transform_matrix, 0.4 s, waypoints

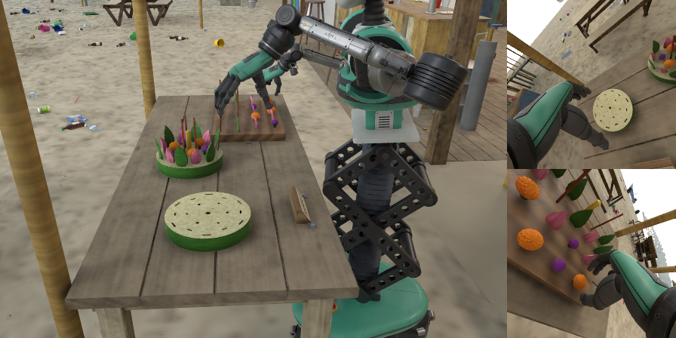R 413 -447 56, 8 -33 -94, 97 23 0, 48, tips 15 15 124, 24 78 125, 6 78 125, -10 40 66, -21 39 60. L 349 401 281, -1 0 -100, -94 -34 0, 96, tips 15 12 123, 21 -106 124, 4 -106 125, -13 -107 122, -28 -104 102. Base. Camera 152 1367 612, 16 -88 -45, -98 -18 0
right matrix: -0.218 0.973 0.080 0.413 0.914 0.232 -0.333 -0.447 -0.343 0.001 -0.939 0.056; gripper: 0.048; thumb: 0.015 0.015 0.124; index: 0.024 0.078 0.125; middle: 0.006 0.078 0.125; ring: -0.010 0.040 0.066; little: -0.021 0.039 0.060
left matrix: 0.345 -0.939 -0.005 0.349 -0.939 -0.345 0.004 0.401 -0.005 0.004 -1.000 0.281; gripper: 0.096; thumb: 0.015 0.012 0.123; index: 0.021 -0.106 0.124; middle: 0.004 -0.106 0.125; ring: -0.013 -0.107 0.122; little: -0.028 -0.104 0.102
base: 0.000 0.000 0.000

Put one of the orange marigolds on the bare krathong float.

right matrix: -0.218 0.973 0.081 0.413 0.914 0.232 -0.334 -0.447 -0.344 0.001 -0.939 0.032; gripper: 0.043; thumb: 0.015 0.018 0.124; index: 0.024 0.077 0.125; middle: 0.006 0.077 0.125; ring: -0.010 0.040 0.065; little: -0.021 0.039 0.059
left matrix: 0.345 -0.939 -0.005 0.349 -0.939 -0.345 0.004 0.400 -0.006 0.004 -1.000 0.281
